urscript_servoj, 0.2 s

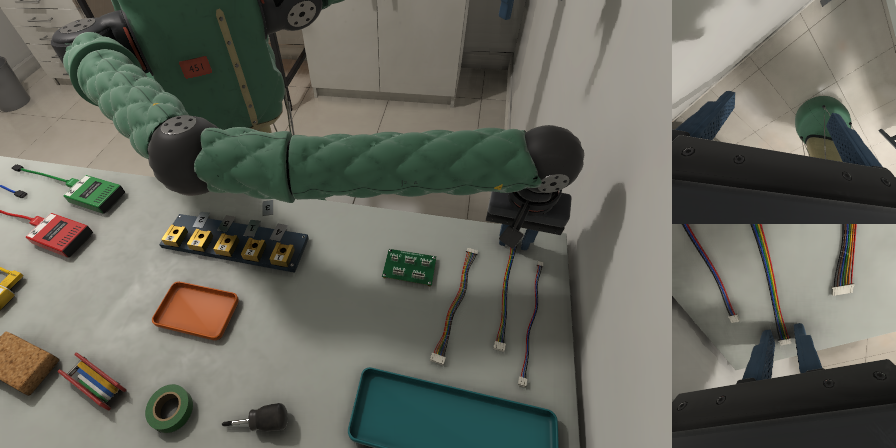R joints 94 -9 -94 53 102 -86 -72, 852 330 13, -8 9 -99, -72 -70 0, 25. L joints 157 75 -133 112 112 -105 34, 583 529 268, 0 0 -100, 0 -100 0, 110. Torso joints 446. Camera 1154 -82 623, -62 20 -76, 42 90 -11
servoj([1.6458, -0.1620, -1.6337, 0.9276, 1.7862, -1.5079, -1.2607]) # right
rq_move(197) # right
servoj([2.7378, 1.3155, -2.3181, 1.9559, 1.9461, -1.8404, 0.5873]) # left
rq_move(0) # left
set_torso([0.446])

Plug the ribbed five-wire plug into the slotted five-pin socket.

servoj([1.6394, -0.1641, -1.6324, 0.9233, 1.7891, -1.5077, -1.2630]) # right
servoj([2.7365, 1.3147, -2.3184, 1.9538, 1.9463, -1.8399, 0.5862]) # left
